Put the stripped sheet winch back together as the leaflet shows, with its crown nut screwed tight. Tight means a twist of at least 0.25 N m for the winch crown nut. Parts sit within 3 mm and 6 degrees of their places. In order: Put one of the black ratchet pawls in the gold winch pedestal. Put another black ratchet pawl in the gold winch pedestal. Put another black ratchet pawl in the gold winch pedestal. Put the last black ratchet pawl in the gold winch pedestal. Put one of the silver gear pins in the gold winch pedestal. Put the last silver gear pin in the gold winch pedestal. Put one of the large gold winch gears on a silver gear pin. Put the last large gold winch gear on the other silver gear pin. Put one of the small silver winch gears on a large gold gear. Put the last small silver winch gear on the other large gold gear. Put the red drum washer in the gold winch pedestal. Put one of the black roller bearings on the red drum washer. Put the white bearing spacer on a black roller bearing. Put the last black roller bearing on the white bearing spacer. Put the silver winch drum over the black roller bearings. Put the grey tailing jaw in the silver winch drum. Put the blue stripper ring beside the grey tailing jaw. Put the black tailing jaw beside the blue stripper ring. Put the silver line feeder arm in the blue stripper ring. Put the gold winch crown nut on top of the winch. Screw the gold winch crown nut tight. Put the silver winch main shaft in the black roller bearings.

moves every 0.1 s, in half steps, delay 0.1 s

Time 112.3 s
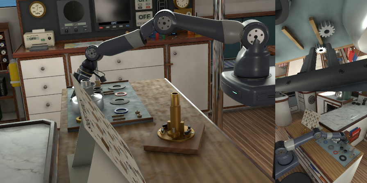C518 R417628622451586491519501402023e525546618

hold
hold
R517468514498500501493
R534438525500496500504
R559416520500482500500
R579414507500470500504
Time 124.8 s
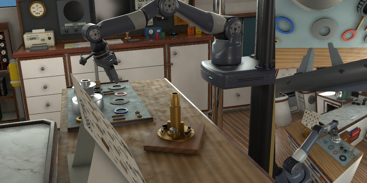C518 R466604608534593512465500594034e523531632

R470492537498580501500
R467494536498580501500
R464496534499580503500
R462500530501578502500
R456502528501580502503
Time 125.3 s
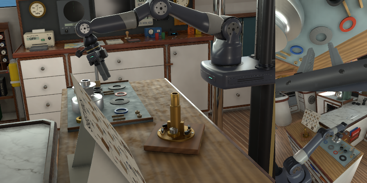C518 R457604616533593488533501594034e518533645

R453508523500580500500
R451512520501580502500
R450518516501580502500
R448520510501580502500
R446526502501578502500
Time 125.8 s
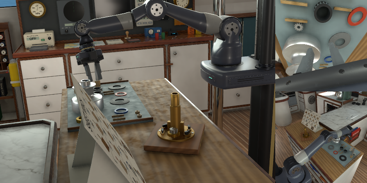C518 R443608621515594469589500545037e516535653

R444534494501576502500
R450542488501556502500
R462546484501534502500
R478530489
R494508497498504501500
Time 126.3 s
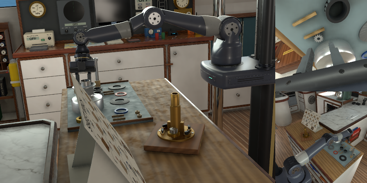C518 R431618618500594466600500502037e513546652

hold
hold
R506474519
R510448543
R512430560
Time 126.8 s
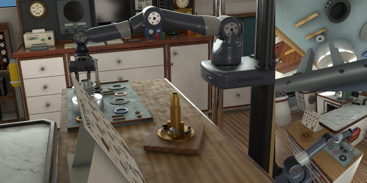C518 R432613622500594465600501501037e514540655

R514424568
R514420572
R514418576
R515422578
R515426578
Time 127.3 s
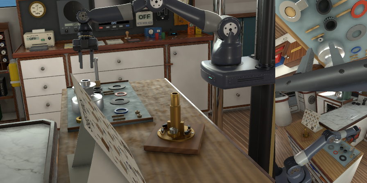C518 R435592642499594465600501501037e519524665

R515444574
R513464570
R510484543
hold
hold
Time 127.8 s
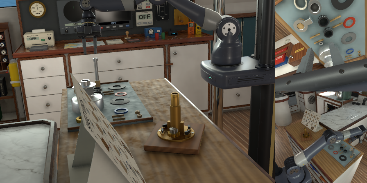C518 R437583656500594465600501501037e522520672

hold
R503498501
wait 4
B500497500
B500488500
R503498501 B500475500
